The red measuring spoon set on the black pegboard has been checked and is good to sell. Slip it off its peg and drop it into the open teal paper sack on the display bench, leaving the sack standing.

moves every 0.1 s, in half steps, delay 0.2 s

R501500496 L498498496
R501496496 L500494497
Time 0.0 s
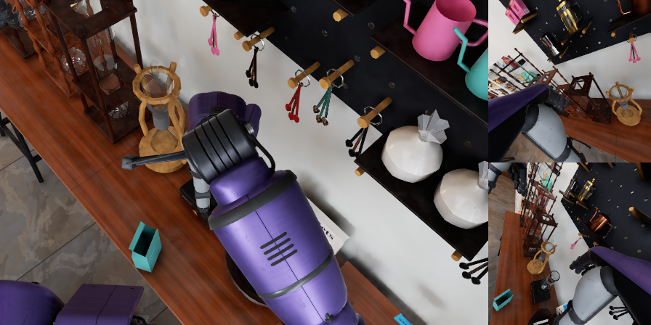C560 R499714372500600500502500600168t526481716i537682718m507683719r478684713l451681680e562696246 L374714439500600500498500400168t526519716i537318718m507317719r478316713l451319680e258675378

R501488496e494468521 L501488496e510522526
R499478494e496460522 L501480496e514524534
R499470494e496450522 L501470496e516514532
R499464494e494440521 L501464496e517506531
R501454496e493432520 L501456496e516498528
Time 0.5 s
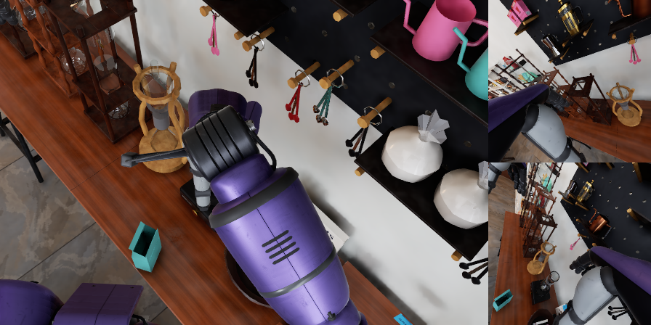C560 R499709372500600500502500600168t526481716i537682718m507683719r478684713l451681680e563693247 L374709439500600501498501400168t526519716i537318718m507317719r478316713l451319680e259676382

R501448496e490428520 L501450496e519494525
R500448497e490428520 L501450496e519492522
R498456496e491432521 L500456497e515490519
R501460496e493438520 L500460497e514490518
R501460496e493440520 L501460496e514490518
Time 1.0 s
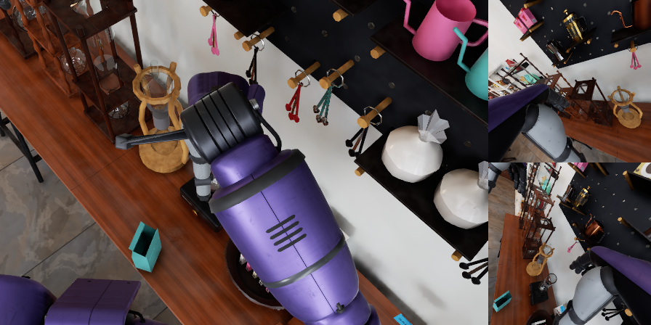C560 R499697372500600500502500600168t526481716i537682718m507683719r478684713l451681680e562680247 L374697439500600500498500400168t526519716i537318718m507317719r478316713l451319680e262670385

R501460496e493438520 L501460496e512488517
R499458494e493436520 L501460496e512486517
R498460496e494438521 L499462494e511486516
R500462497e494438521 L501462496e511486516
R501460496e493436520 L501460496e511486516
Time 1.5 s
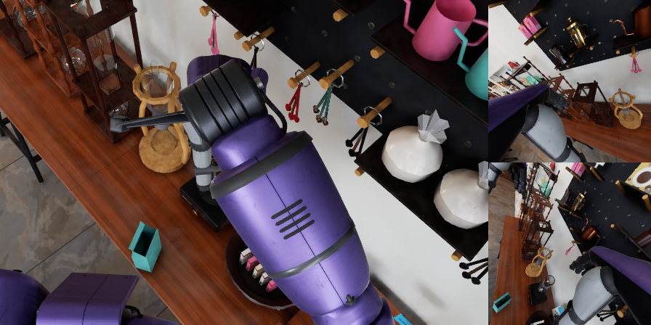C560 R499685372500600500502500600168t526481716i537682718m507683719r478684713l451681680e562670247 L374685439500600500498500400168t526519716i537318718m507317719r478316713l451319680e264662387

R501458496e493436520 L501460496e511486516
R499456494e491434521 L501456496e513486515
R499458494e491436521 L501458496e512486514
R501462496e491436521 L500462497e510486513
R501464496e494438521 L500466497e509488515
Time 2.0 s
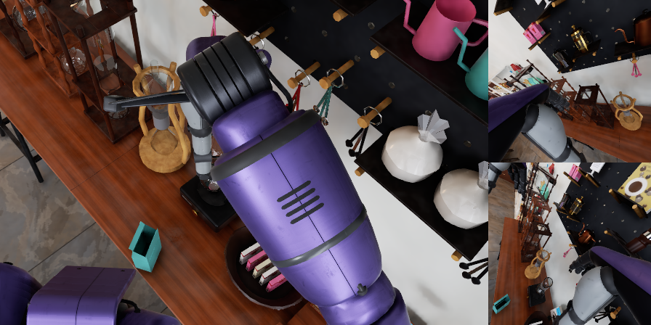C560 R499674372500600500502500600168t526481716i537682718m507683719r478684713l451681680e562659247 L374674439500600500498500400168t526519716i537318718m507317719r478316713l451319680e265654389

R500458497e491434521 L501458496e512484514
R501458496e491434521 L501458496e512484514
R499458494e491434521 L499456494e512484514
R499460494e493436522 L499460494e512486514
R501460496e493434522 L501460496e512486514
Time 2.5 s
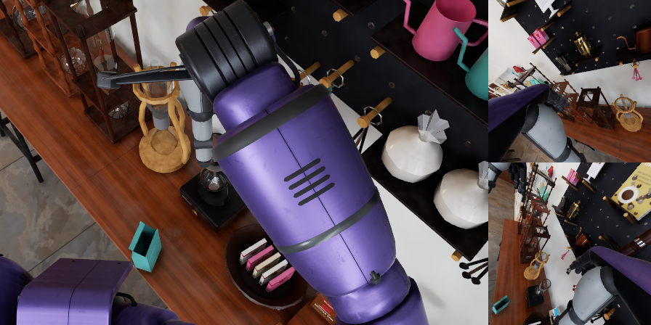C560 R499664372500600500502500600168t526481716i537682718m507683719r478684713l451681680e563648247 L374664439500600500498500400168t526519716i537318718m507317719r478316713l451319680e267647391

R501456496e491432521 L502458497e513486515
R499454494e491430521 L501456496e515486514
R499458494e491432521 L499458494e516488515
R499464494e495438524 L501466496e513494515
R499472494e497444523 L501474496e509494515
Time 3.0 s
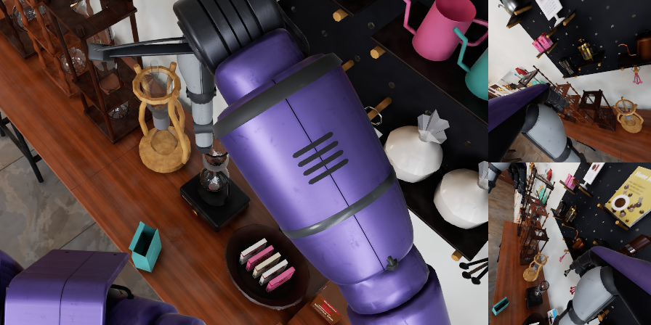C560 R499652372500600500502500600168t526481716i537682718m507683719r478684713l451681680e563637247 L374652439500600500498500400168t526519716i537318718m507317719r478316713l451319680e269639393

R501482496e496454522 L501482496e506498512
hold
hold
hold
hold
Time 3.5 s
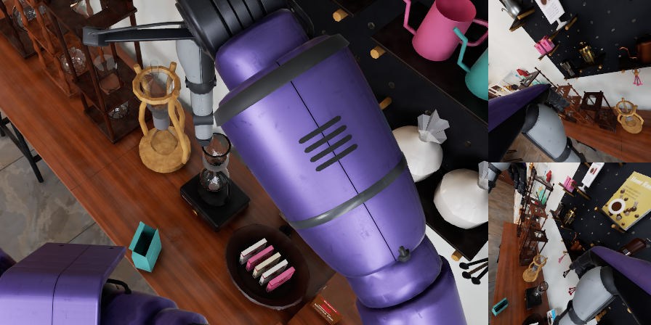C560 R499649372500600500502500600168t526481716i537682718m507683719r478684713l451681680e564633248 L374650439500600500498500400168t526519716i537318718m507317719r478316713l451319680e270637394

hold
hold
Rr500499500
Ri502500500m501500500r500473502l501492504
Ri503500500m502500500r501425485l503453510
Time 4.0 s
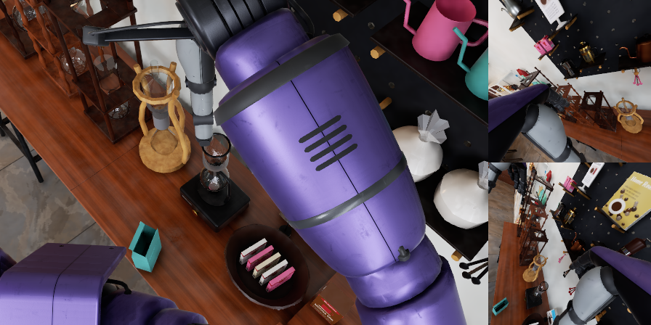C560 R499649372500600500502500600168t526482716i537682718m507683719r478684713l451681680e564633248 L374649439500600500498500400168t526519716i537318718m507317719r478316713l451319680e270636394

Ri504500500m503500500r504393436l511400484
Rm503500500r504419408l512398435
Rr503466423l508441418
Rr501497465l502487446
Rl499503479
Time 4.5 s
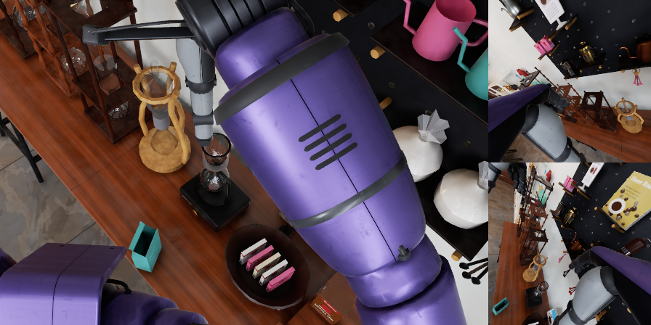C560 R499649372500600500502500600168t526481716i541682718m511683719r482570621l463565616e564632247 L374649439500600500498500400168t526519716i537318718m507317719r478316713l451319680e270636394

Rt500502501i500495501m500498500r500500497l501502493
R500500503501496498500t500510502i500486501m500489500
R500502510500490497500t500511502i500486501m500488500
R500506520501484496500t500512501i500489500m500488500
R500510530502480494500t500510500i501489500m500488500
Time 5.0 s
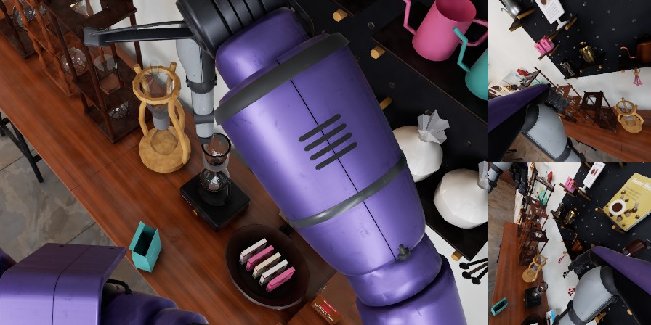C560 R499649374502600500497500600152t527491718i541668720m511672719r482570616l463568604e564632249 L374649439500600500498500400168t526519716i537318718m507317719r478316713l451319680e270636394

R502514537503474492500t500509500i501489500m500488500
R501514541503470492500t500509500i500489500m500488500
R503518542506468492500t500510500i500489500m500488500
R504520544510466493500t500509500i500489500m500488500
R510522540514466495500t500509500i500489500m500488500
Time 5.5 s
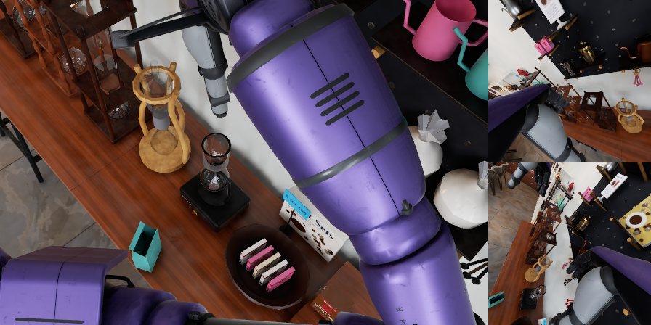C560 R500654387512599503469501595119t527507718i542650720m511653719r482570616l463568604e566632259 L374649439500600500498500400168t526519716i537318718m507317719r478316713l451319680e270636394

R512522537514466498500t500509500i500489500m500488500
R514526534517468498500t500509500i500488500m500488500
R517530533517468498500t500509500i500488500m500488500
R517532531520468497500t500509500i500487500m500488500
R518534529520470497500t500509500i500487500m500488500
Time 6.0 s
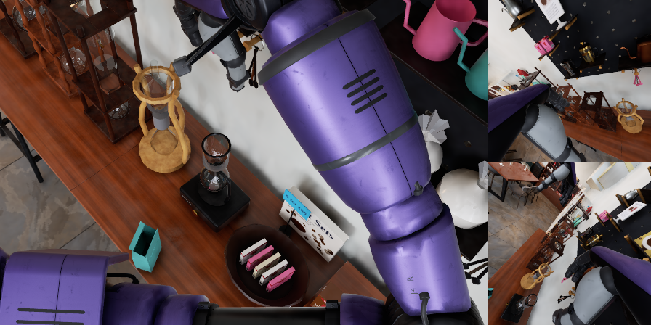C560 R503660398513598518442493581090t527519718i542634720m511636719r482570616l463568604e574649269 L374649439500600500498500400168t526519716i537318718m507317719r478316713l451319680e270636394

R524538528521472496500t500510500i500487500m500488500
R525542530520472493500t500511500i500487500m500488500
R525548530519472492500t500512500i500493500m500488500
R524554531520474490500t500512500i500495500m500495500
R522558530521480489500t500513500m500495500e497564518
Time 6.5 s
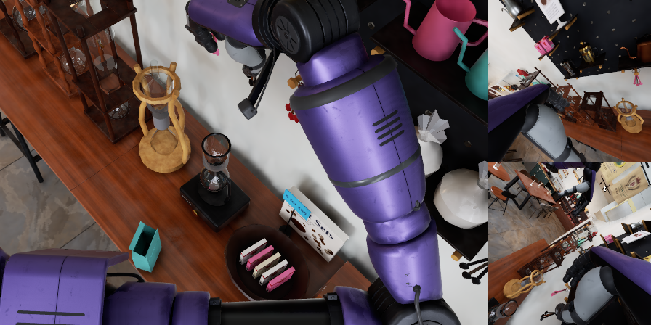C560 R510672411510590543419482556051t527537718i542614720m511615719r482570616l463568604e579683282 L374649439500600500498500400168t526519716i537318718m507317719r478316713l451319680e270636394

R523560525521484486500t500513500e497552498
R521560519521486483500t500505498i499497499m500495499r500501499l500500499e494548495
R516560512522490481500t500503500i500500499m501499500r500501500l501500500e492550484
R515562509522494481500t499502500e490546470
R514566505521496483500r500500501l501500500e487548465
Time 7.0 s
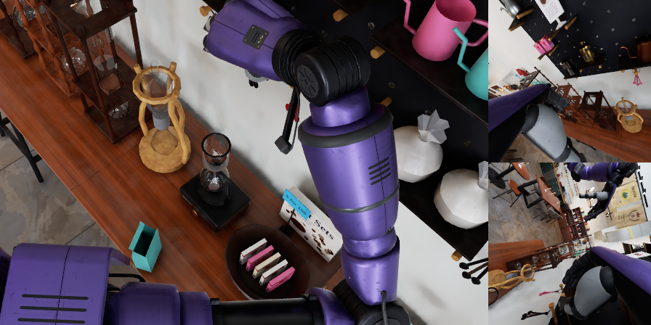C560 R518689420513574565410480540036t527549718i541611719m511611719r482571615l463568604e574721287 L374649439500600500498500400168t526519716i537318718m507317719r478316713l451319680e270636394

R514562501521498483500m500501500e479562471
R514562498522498481500e470576474
R515564497523500483500
R514564495522502484500
R513564493522504484500
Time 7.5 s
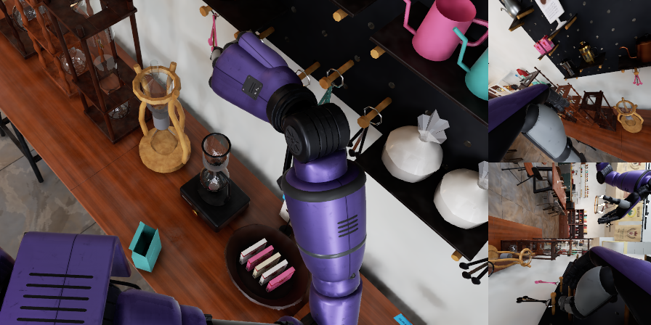C560 R523704422521555580408485535034t526551718i542612719m511612719r483570616l463568604e561753276 L374649439500600500498500400168t526519716i537318718m507317719r478316713l451319680e270636394

R512564491521504483500
R513568490521506483500
R516568492523508483500
R519570495523510483500
R520572497523514483500
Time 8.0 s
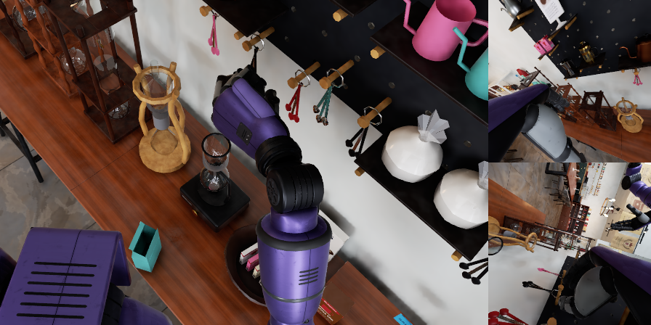C560 R528721422534530589408492537034t526551718i542612719m511612719r483570616l463568604e536780259 L374649439500600500498500400168t526519716i537318718m507317719r478316713l451319680e270636394

R523568500522518481500
R523560500520518480500e411550482
R527548508515516484500
R534534521510512490500
R538520526505506494500
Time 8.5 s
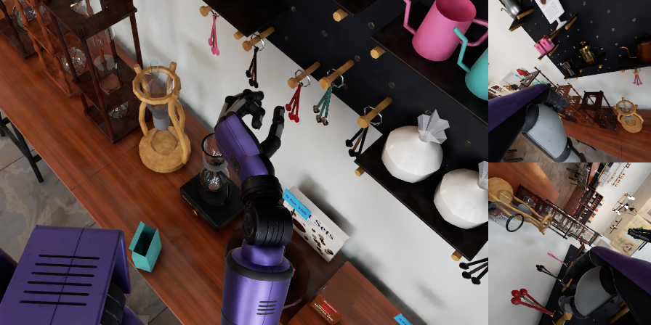C560 R537738424552502585415499552034t526551718i542612719m511612719r483570616l463568604e507795245 L373649439500600500498500400168t526519716i537318718m507317719r478316713l451319680e270636394

R530508523
R519500512
R506498502
R498496496499500502500
Re497510540
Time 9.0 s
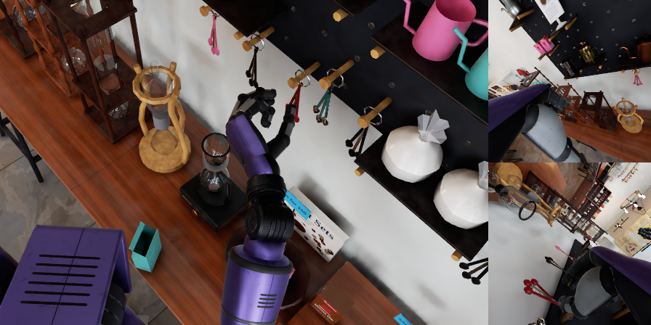C560 R543740429554500584416500554034t526551718i542612719m511612719r483570616l463568604e509795247 L374649439500600500498500400168t526519716i537318718m507317719r478316713l451319680e270636394

hold
hold
R502500497
hold
R503498492
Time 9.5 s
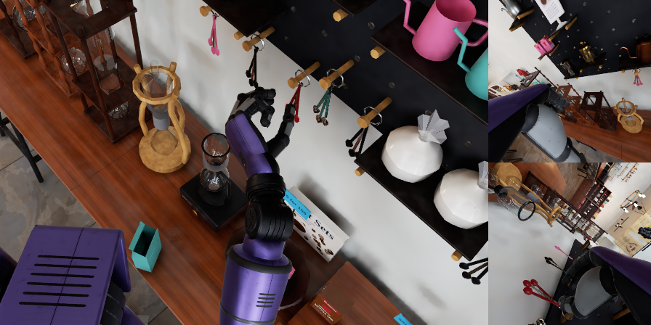C560 R543740429554500584416500554034t526551718i542612719m511612719r483570616l463568604e508796248 L374649439500600500498500400168t526519716i537318718m507317719r478316713l451319680e270636394

R503498492
hold
hold
hold
R509498505
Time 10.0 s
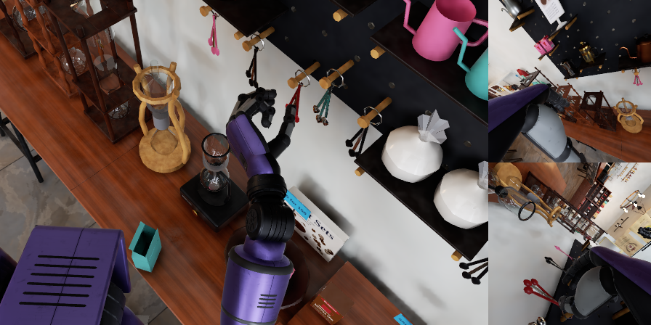C560 R543739428554500584416500554034t526551718i542612719m511612719r483570616l463568604e508795247 L374649439500600500498500400168t526519716i537318718m507317719r478316713l451319680e270636394

R519498515
R530496526
R537496534e536496565
R537496534e534494567
R534496528e534494561
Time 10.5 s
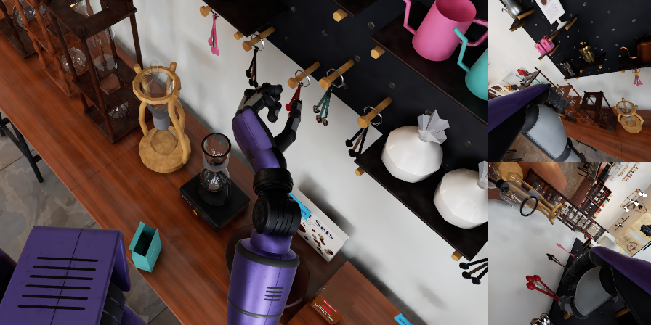C560 R549739434554500584416500554034t526551718i542612719m511612719r483570616l463568604e514794253 L374649439500600500498500400168t526519716i537318718m507317719r478316713l451319680e270636394

R527494521e527494554
R517498513e520496546
R509496505e512498537
Re504502531
hold
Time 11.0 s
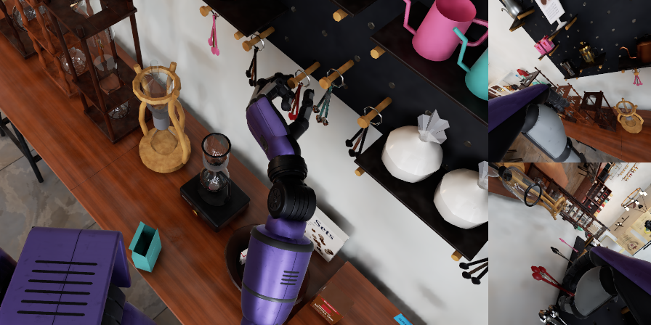C560 R555738440554500584416500554034t526551718i542612719m511612719r483570616l463568604e519792259 L374649439500600500498500400168t526519716i537318718m507317719r478316713l451319680e270636394

Rt500505500i500498501m500496500
Rt500506500i500497501m500495500
Rt500506500i500496500m500495500
Rt500505500i500494500m500495500
Rt500505500i500494500m500495500
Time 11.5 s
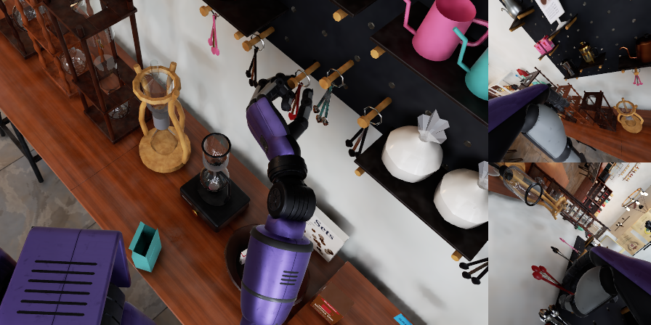C560 R555738440554499584416500554025t526557718i542610720m511608719r483570616l463568604e519792259 L374649439500600500498500400168t526519716i537318718m507317719r478316713l451319680e270636394

Rt500505500i500495500m500495500
Rt500505500i500494500m500495500
Rt500505500i500494500m500495500
Rt500505500i500494500m500495500
Rt500506500i500493500m500495500
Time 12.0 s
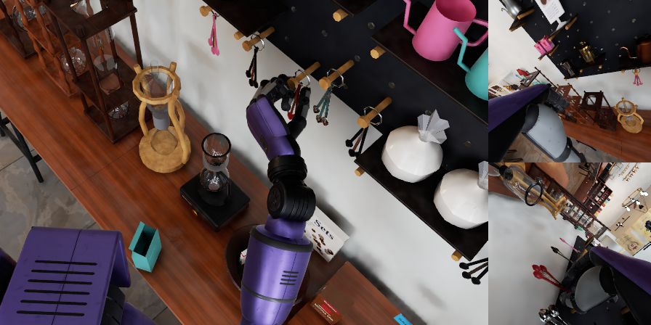C560 R555738440554499584416500554010t526564718i542601720m511600719r483570616l463568604e518792259 L374649439500600500498500400168t526519716i537318718m507317719r478316713l451319680e270636394

Rt500500499i500499499m500495500
Rt500500499i499499499m500494500
Rt500508498i499495498m500499499r500500499
Rt501513497i499493499m499499498r500500495l500501496
Rt501516496i499492498m499497497l501501495
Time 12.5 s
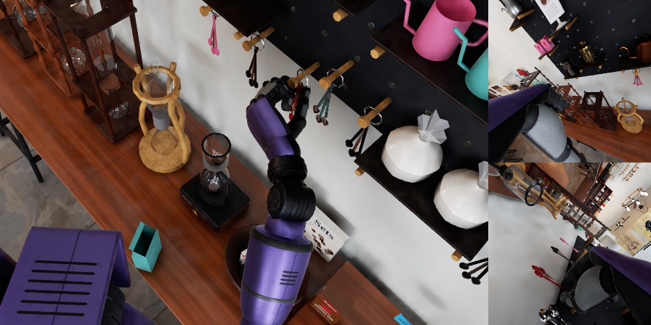C560 R555738440554499584416500554005t526565718i542598720m511594720r483570615l463568604e518792259 L374649439500600500498500400168t526519716i537318718m507317719r478316713l451319680e270636394

Rr500500495
Ri498492497r500501495l501501496
Rr500501495l501501496
R500500497r500501495l501501496
R500498497r500501495l500501496
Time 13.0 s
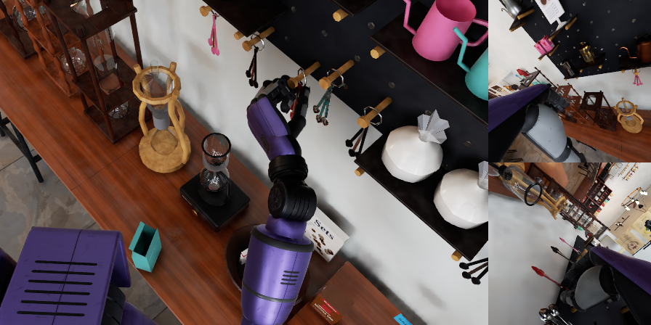C560 R555738440554500584416500554003t526566718i542597720m511595719r483571607l463570596e519792259 L374649439500600500498500400168t526519716i537318718m507317719r478316713l451319680e270636394

R495490494500498500500
R491482488500496500500r499501495l500501496
R489484481500490500500t501511497i499494498r499501496l500501496
R487490477500486500500t501510497r499502496
R490496477501484498500t502511497l500501498
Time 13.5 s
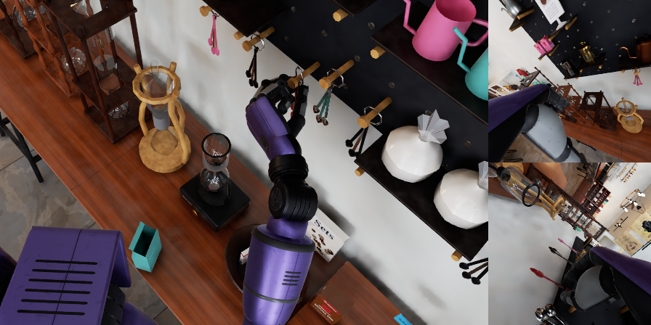C560 R553735438549500587413500549003t526567718i542596720m511596719r482572600l462572590e522790257 L373649439500600500498500400168t526519716i537318718m507317719r478316713l451319680e270636394

R491500478501484498500t502512497i498493498r500503498
R490500480500484500500t502513496
R487498480500484500500m500494497
R487498480499486502500
R487500477499486502500i499492497
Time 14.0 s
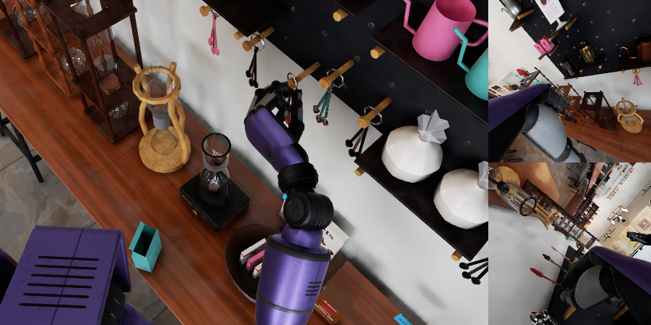C560 R549735434536499593407500536003t526567718i541596720m511596719r483575598l461573589e526786250 L374649439500600500498500400168t526519716i537318718m507317719r478316713l451319680e270636394

R481498473500490500500
R471498465500494500500e507496498
R464496462
R460496460
R467498467
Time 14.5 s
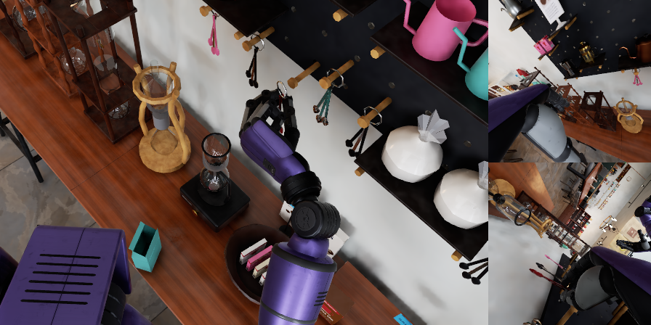C560 R540735425528500596404500528002t526567718i542595720m511596719r483575598l461573589e524786245 L374649439500600500498500400168t526519716i537318718m507317719r478316713l451319680e270636394

R478500476
R490498487
hold
hold
hold
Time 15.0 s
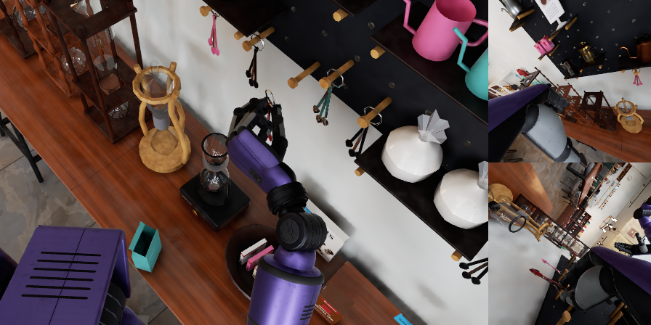C560 R536735421528500596404500528002t526567718i542595720m511596719r483575598l461573589e520787240 L374649439500600500498500400168t526519716i537318718m507317719r478316713l451319680e270636394

hold
hold
hold
R500498497
hold
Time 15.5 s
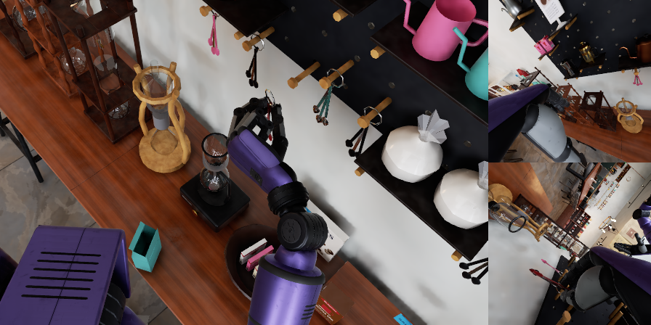C560 R536735421528500596404500528002t526567718i542595720m511596719r483575598l461573589e520787240 L374649439500600500498500400168t526519716i537318718m507317719r478316713l451319680e270636394

hold
hold
R489510494500502500500
R476522495500506500500
R462534494502508501500
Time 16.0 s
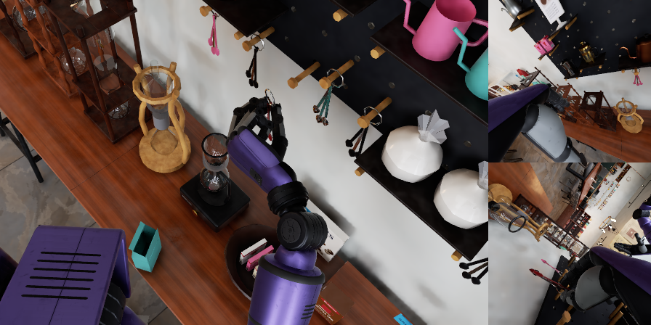C560 R535737421529500596404500529002t526567718i542595720m511596719r483575598l461573589e519787239 L374649439500600500498500400168t526519716i537318718m507317719r478316713l451319680e270636394

R450542489502510501500
R440556486500514500500
R431566485500514500500
R422570483502514501500e396542498
R421570482502514501500
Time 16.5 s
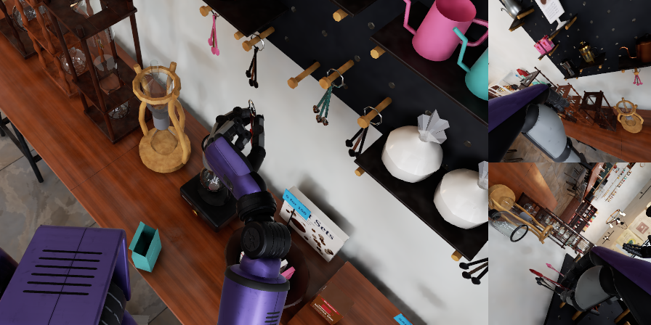C560 R521752420543500591409500543002t526567718i542595720m511596719r483575598l461573589e501794231 L374649439500600500498500400168t526519716i537318718m507317719r478316713l451319680e270636394

R419570481499512502500e414520487
R419570478499510502500e450502477
R421570475499508502500e457498477
R421572472498508503500e451500482
R419570471498506503500e429502488
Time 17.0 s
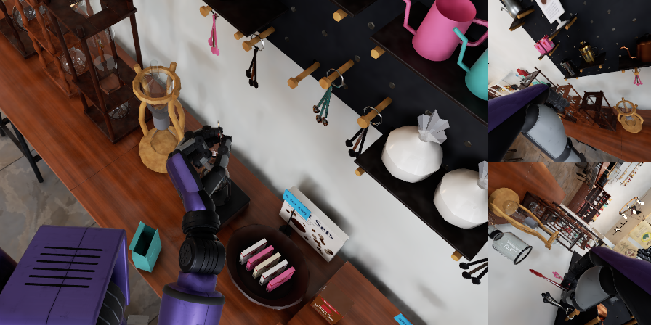C560 R502769415556499583417500556002t526567718i542595720m511596719r483575598l461573589e472796219 L374649439500600500498500400168t526519716i537318718m507317719r478316713l451319680e270636394

R418570469498506503500e408502492
R420568466499506504500e419496491
R422564463499506504500
R427562457498504503500
R430560454496502505500
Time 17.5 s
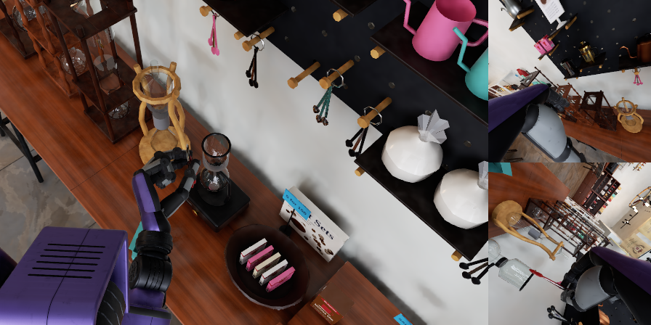C560 R481788407565500576424497565002t526567718i542595720m511596719r483575598l461573589e446790207 L373649439500600500498500400168t526519716i537318718m507317719r478316713l451319680e270636394

R431558449496500505500
R430554446498500503500
R430554444498500503500t502511497i498493497
R431552445498502503500e489486489
R436554448499502504500e511496496
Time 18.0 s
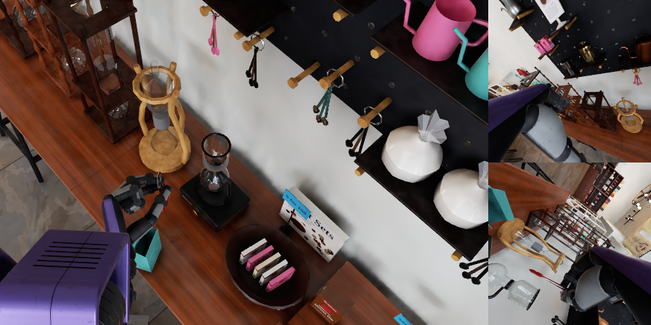C560 R462804393568503574426496568002t526567718i542595719m511596719r483575598l461573589e437779194 L374649439500600500498500400168t526519716i537318718m507317719r478316713l451319680e270636394

R442556451498500503500e523506503
R456554461499500502500e533518513
R471548475499500502500e532526524
R485538486e515526527
R495528494e493524525
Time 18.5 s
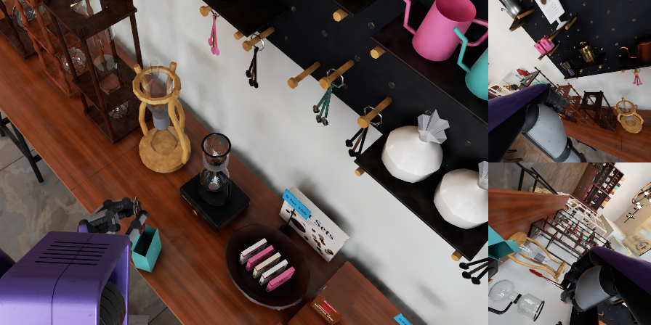C560 R447819381569505572428493570002t526567718i542595719m511596719r483575598l461573589e450777190 L374649439500600500498500400168t526519716i537318718m507317719r478316713l451319680e270636394

R498514499e480518523
Re474514518
R501500498
R502500497497500500500
hold
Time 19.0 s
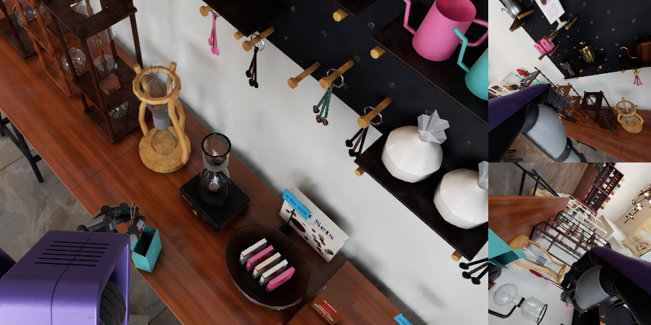C560 R447822381569505572428494569002t526567718i542595719m511596719r483575598l461573589e453778191 L374649439500600500498500400168t526519716i537318718m507317719r478316713l451319680e270636394

hold
hold
hold
R500500497
R498500499
